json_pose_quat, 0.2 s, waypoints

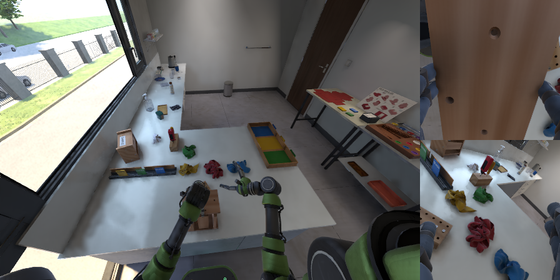R 544 -162 1147, 82 49 -29, 56 -59 59, 126, tips 0 -75 146, 12 74 147, -12 74 147. L 432 12 1099, 0 1 -100, 100 0 0, 113, tips 0 64 146, 12 -66 147, -12 -66 147. Base. Head -6 43. Camera 117 -10 1838, 72 -7 -69, -10 -99 0
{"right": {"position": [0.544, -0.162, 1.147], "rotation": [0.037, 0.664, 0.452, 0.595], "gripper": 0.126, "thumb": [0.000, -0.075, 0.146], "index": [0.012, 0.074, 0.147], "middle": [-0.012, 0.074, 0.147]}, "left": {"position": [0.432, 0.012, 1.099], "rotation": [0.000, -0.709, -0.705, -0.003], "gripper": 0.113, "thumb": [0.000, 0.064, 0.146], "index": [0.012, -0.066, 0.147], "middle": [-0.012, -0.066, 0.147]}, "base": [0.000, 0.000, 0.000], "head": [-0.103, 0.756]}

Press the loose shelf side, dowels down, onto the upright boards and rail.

{"right": {"position": [0.544, -0.162, 1.148], "rotation": [0.037, 0.663, 0.452, 0.595], "middle": [-0.012, 0.073, 0.147]}, "left": {"position": [0.431, 0.012, 1.092], "rotation": [0.000, -0.709, -0.705, -0.001], "gripper": 0.099, "thumb": [0.000, 0.020, 0.145], "index": [0.012, -0.027, 0.148], "middle": [-0.012, -0.028, 0.148]}, "base": [0.000, 0.000, -0.001]}
